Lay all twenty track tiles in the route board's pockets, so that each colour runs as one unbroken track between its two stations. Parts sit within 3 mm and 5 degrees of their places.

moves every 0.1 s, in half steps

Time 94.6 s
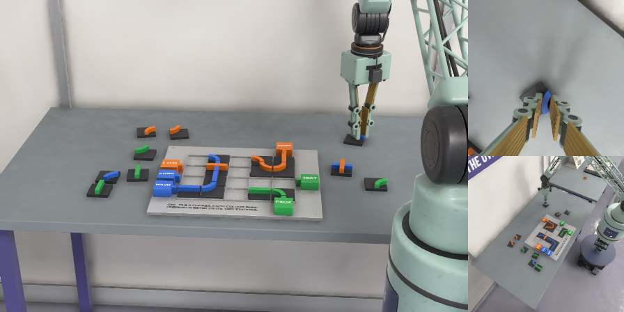C527 R592722731500600500591500542016e595540664

R495434497500498500500
R469432482500484500500
R438460468498470499500
R417482457498462499500
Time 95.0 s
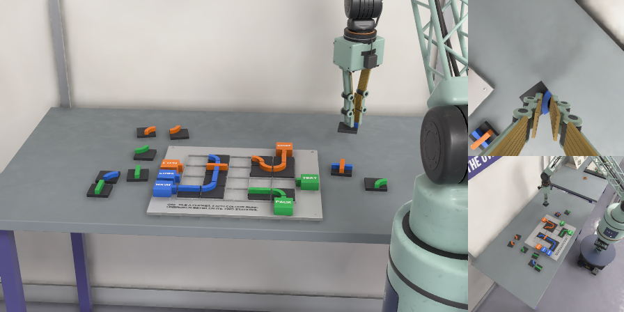C527 R583710726500600501583499555016e591531656

R409492453498462499500
R408500452497462501500
R409500453496462503500
R410500451498462504500
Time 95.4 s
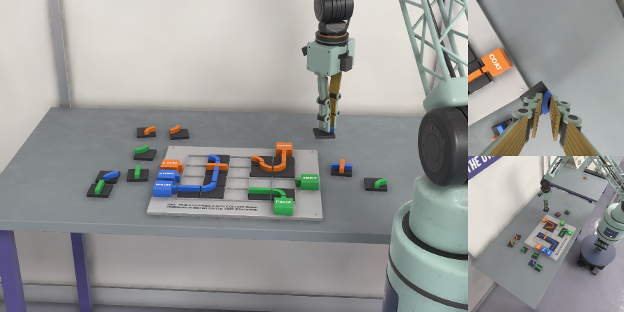C527 R563709716501600501564499577016e578527651

R409500453498462504500
R409500453498462504500
R409500453496462503500
R410500451497462501500
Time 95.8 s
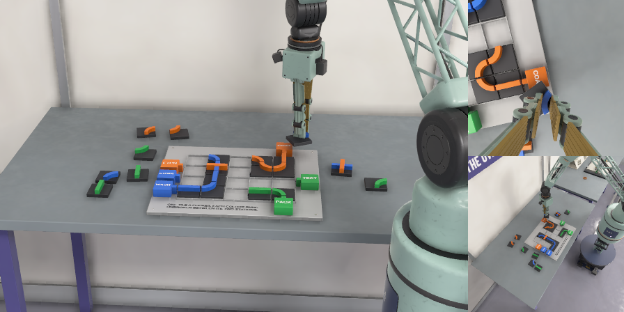C527 R544709706501600501539499592016e565525646

R410500451499462502500
R409500453498462504500
R409500453498462504500
R409500453496464503500
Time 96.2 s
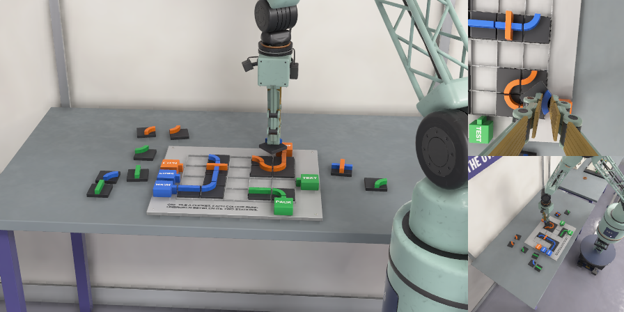C527 R524709695501600501511499599016e552524639

R412500452498464504500
R411500454498462504500
R409500453498462504500
R409500453497462501500
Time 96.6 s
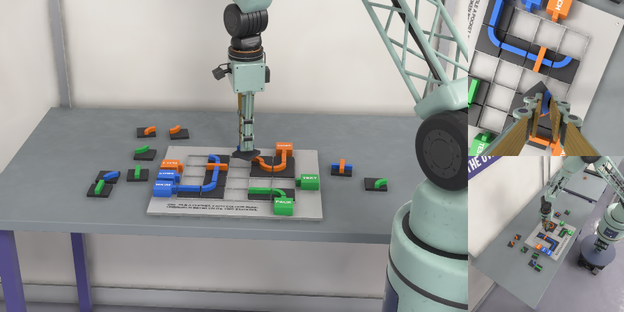C527 R504709685501600501483500598016e539525633

R410500451499462502500
R409500453498462504500
R409500453498462504500
R409500453498462504500
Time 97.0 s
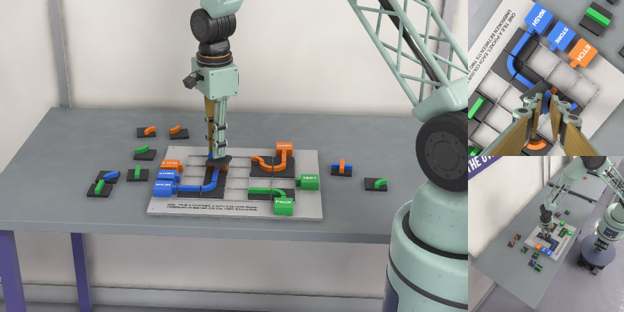C527 R485709675501600500455500589016e527526625

R411502454498464504500
R422508459499466502500
R436516467499470502500
R463512481498484504500
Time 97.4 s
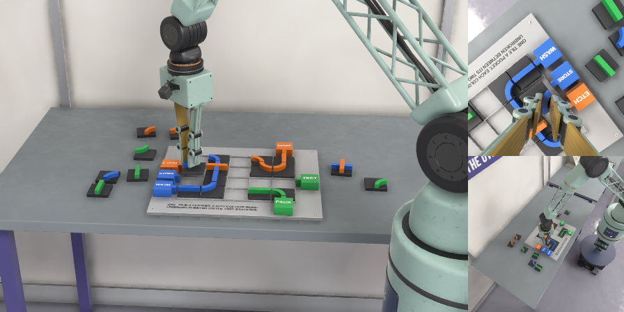C527 R469711667502600501435501576016e516529619

hold
R502500501498500504500
hold
R502504501
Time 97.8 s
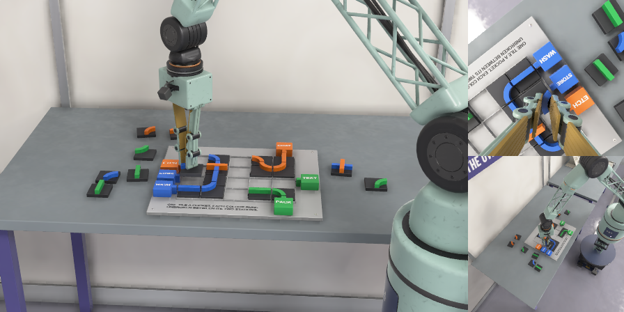C527 R469711667500600500434500576016e516529620

R502520501500500500500
R501538503
R501538503
R500524500
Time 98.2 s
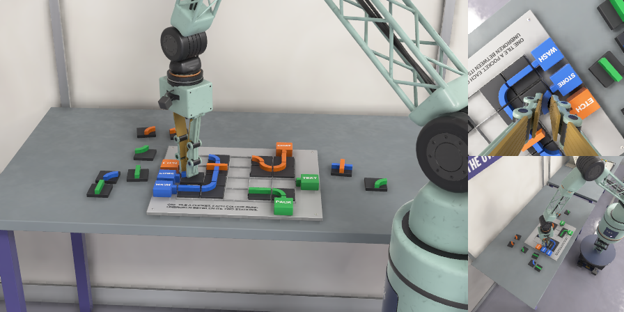C527 R469718667500600499434501575016e513534622

R500512500
R500506500502500501515
R500500500500500500508
hold
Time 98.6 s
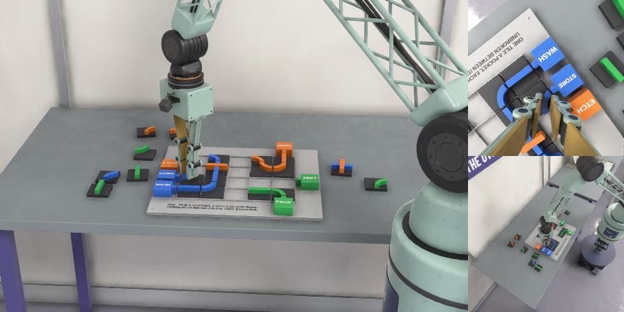C527 R469719667500600500434500576017e513534623

hold
hold
hold
R500476500
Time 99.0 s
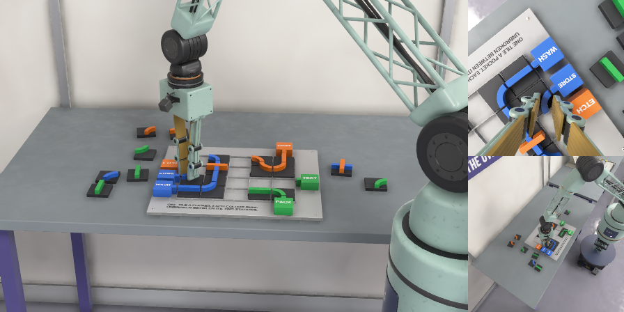C527 R469719667500600500434500576024e513535623

R496454500
R462458503
R423484505500500500506
R400500507
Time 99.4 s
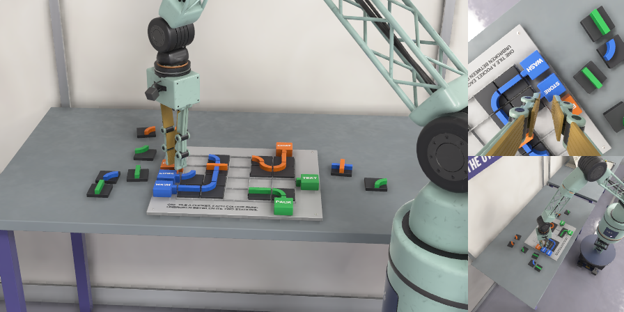C527 R458712668500600500434500576024e512532619

R395500506
R394504508
R394504508501502503500
R393502507
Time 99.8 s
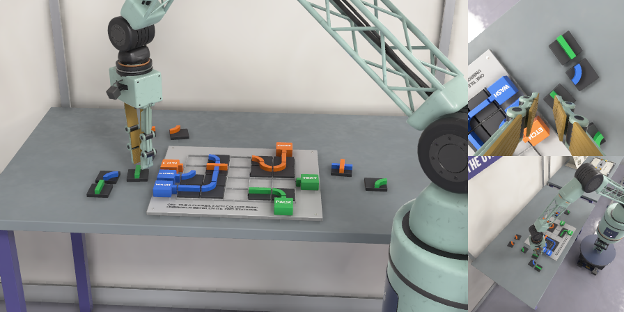C527 R435712670502600499435502576030e500542618

R397504507
R409514507
R427522507
R458518503
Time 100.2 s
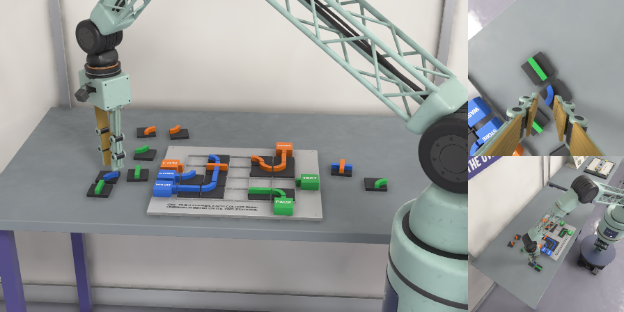C527 R417715671502600499435502576030e490554617

R484508501
R500500500
hold
hold
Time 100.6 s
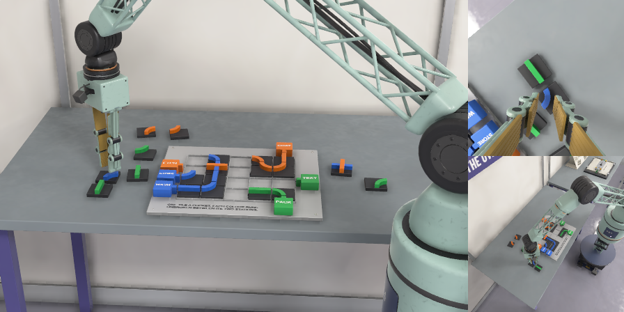C527 R417715671500600500435500576030e489555617

hold
R500522500
R500540500
R499538502
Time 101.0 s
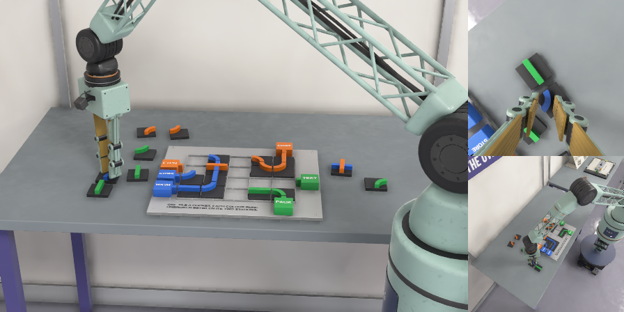C527 R417721671500600500435500576030e488557618

R500516500
R500504500
hold
hold
R500500500500500500469
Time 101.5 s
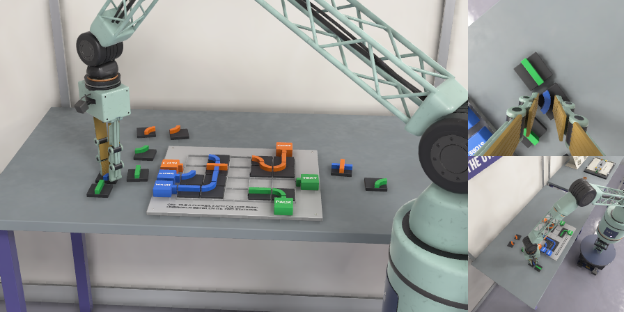C527 R417722671500600500435500576030e487558618

hold
hold
hold
hold
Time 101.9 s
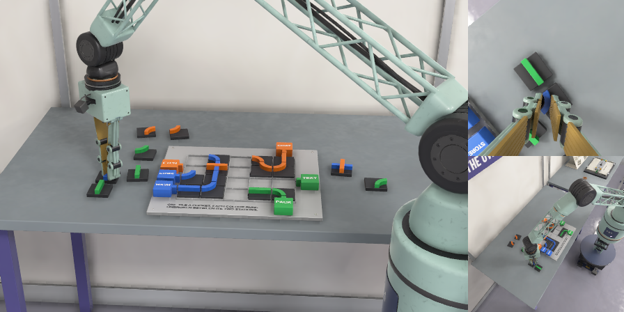C527 R417722671500600500435500576016e487558618

hold
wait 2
R500464500
R506434501
R537430510
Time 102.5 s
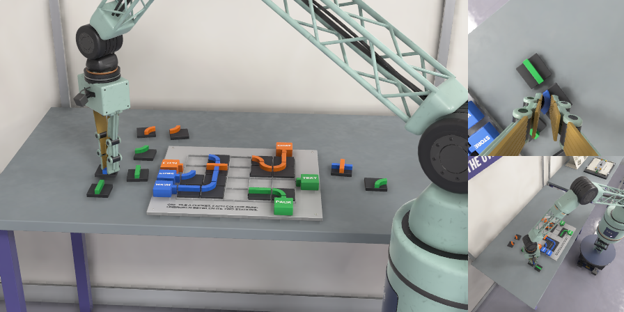C527 R417715671499600500435499576016e490554617

R569460524
R590482531
R596492532
R597500535
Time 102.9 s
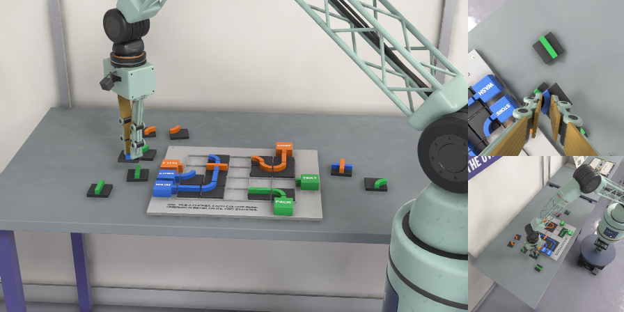C527 R435709677498600500435499576016e501543620

R599500535
R600498534
R598500533
R598502533
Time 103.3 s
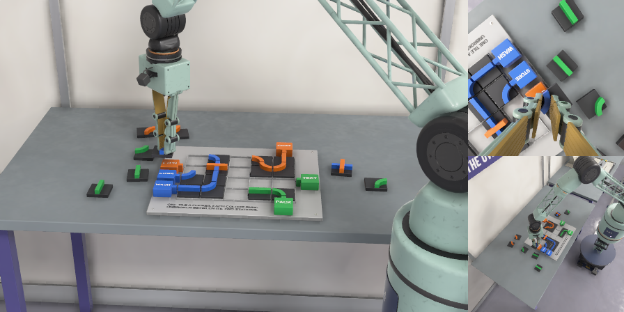C527 R456709684498600500435499576016e513538626

R595500534
R585508528
R569516523
R538512513
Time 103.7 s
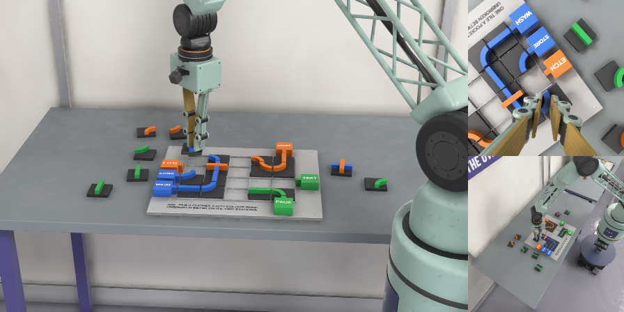C527 R475711690498600500435499576016e523535632

hold
hold
hold
hold
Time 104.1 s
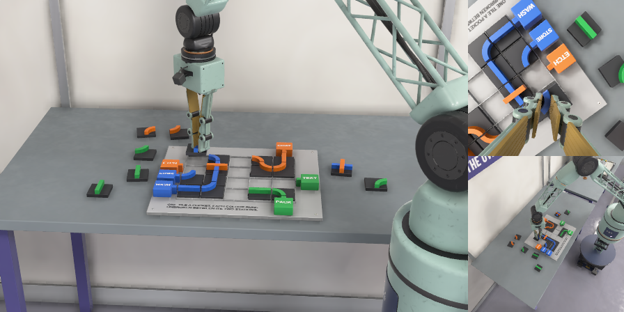C527 R476711691500600500435500576016e523535632

hold
R502522501
R502542501
R500542500
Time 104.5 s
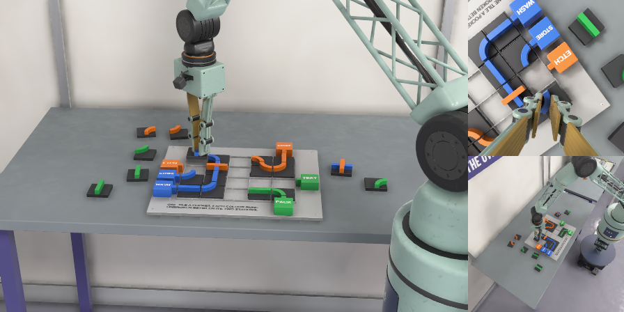C527 R476716691500600500435500576016e521538634

R500524500
R500510500
R500508500500500500515
R500502500500500500508
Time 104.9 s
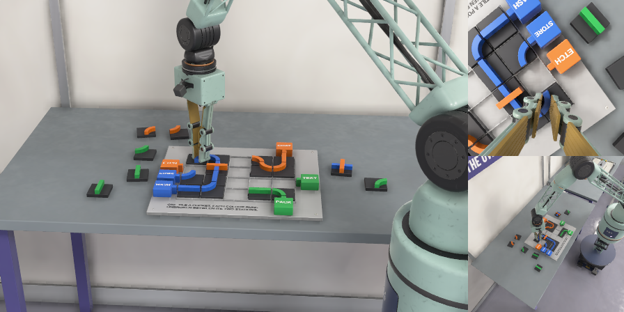C527 R476719691500600500435500576016e520540636

R500502500
hold
hold
hold
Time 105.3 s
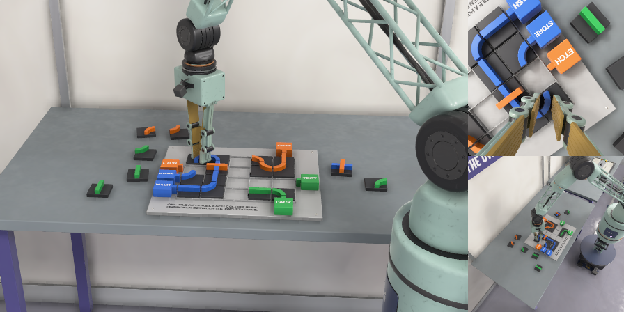C527 R476720691500600500435500576024e520540636

R500474500
R495452504
R475458530500496500500
R452484563500492500506
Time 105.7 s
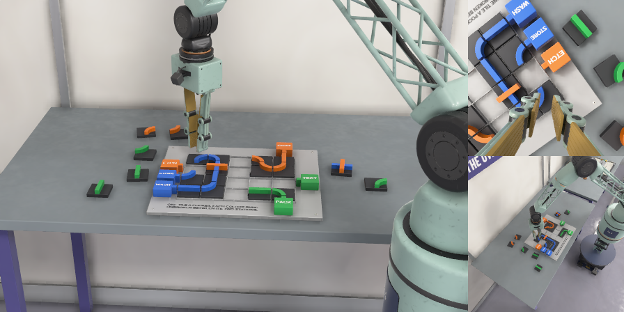C527 R473712695499600500434499575024e522537634

R437502582498490499500
R433500585500490500500
R431502586502490501500
R431504586502490501500
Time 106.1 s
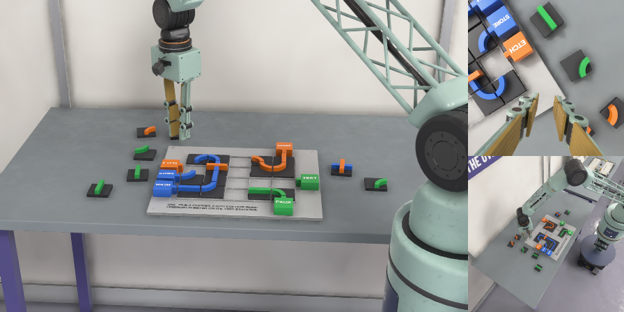C527 R458712713501600498428502570030e516551641

R431502586504490502500
R433504587504490505500
R433504587504490505500
R433506585505490503500
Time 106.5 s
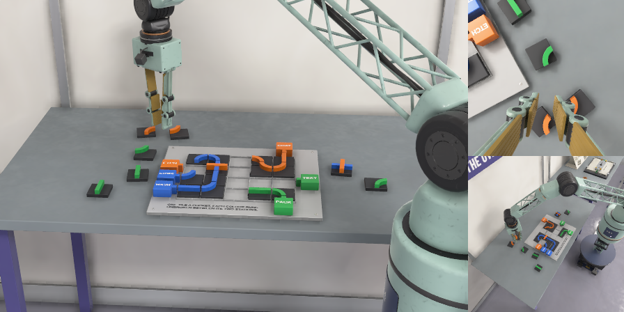C527 R444712732501600498423502564030e509571650

R438516576505490503500
R450524562504492505500
R472522537504496505500
hold
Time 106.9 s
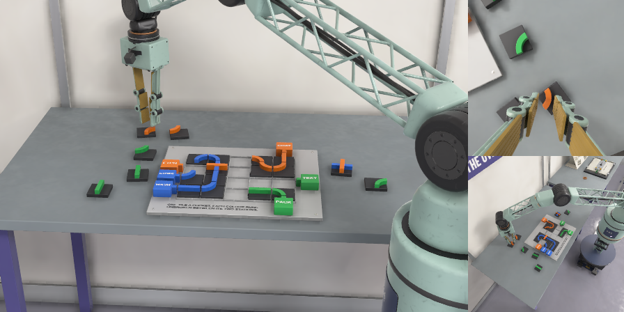C527 R436715742501600498420502560030e504592656

hold
hold
hold
hold
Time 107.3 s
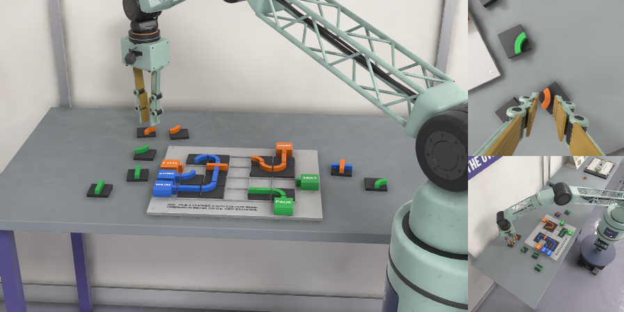C527 R436715742500600500420500560030e505590655

R499522502500498500500
R497542501
R497542501
R500518500
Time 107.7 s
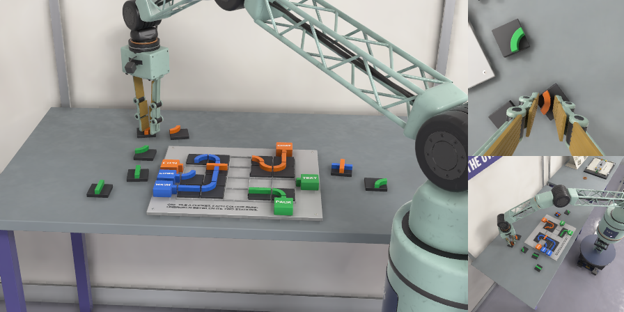C527 R435722742500600500420501560030e504594656

R499502502
hold
R500502500
R501500498500500500469
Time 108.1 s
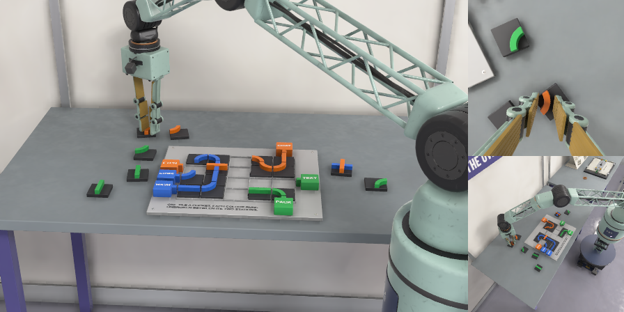C527 R436722742500600500420500560030e504594656

R500500500
hold
hold
hold
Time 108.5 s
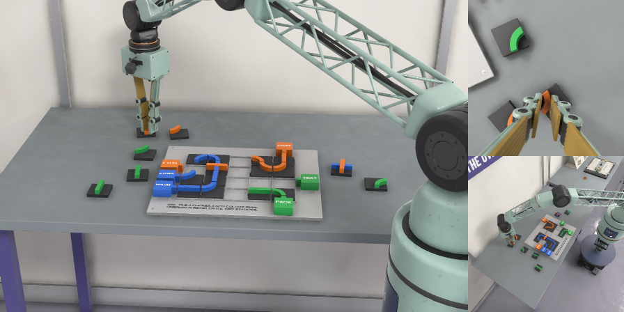C527 R435722742500600500420500560016e504595656

hold
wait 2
R500464500
R505434496
R530430477500504500500
